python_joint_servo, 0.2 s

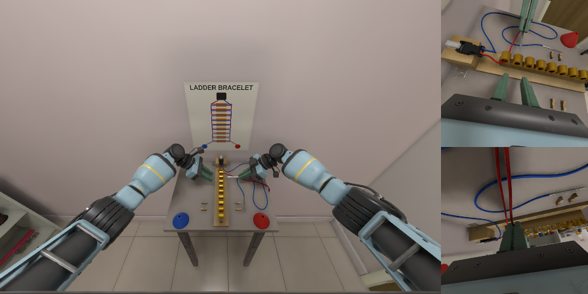R joints 72 21 -63 49 104 -67 100, 591 -103 55, -1 71 -70, -100 0 1, 3. L joints 66 9 -40 47 79 -74 -77, 592 48 54, 0 -71 -71, -100 0 0, 26. Torso joints 487. Base. Head 0 40. Camera 138 0 620, 77 0 -64, 0 -100 0
right.servo_j([1.263, 0.365, -1.101, 0.851, 1.811, -1.170, 1.744])
right.gripper.move(0.003)
left.servo_j([1.144, 0.165, -0.702, 0.820, 1.380, -1.292, -1.336])
left.gripper.move(0.026)
torso.move(0.487)
base.move(0.000, 0.000, 0.000)
head.move(0.000, 0.699)

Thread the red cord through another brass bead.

right.servo_j([1.265, 0.348, -1.103, 0.842, 1.805, -1.164, 1.751])
right.gripper.move(0.000)
left.servo_j([1.150, 0.154, -0.704, 0.811, 1.376, -1.288, -1.333])
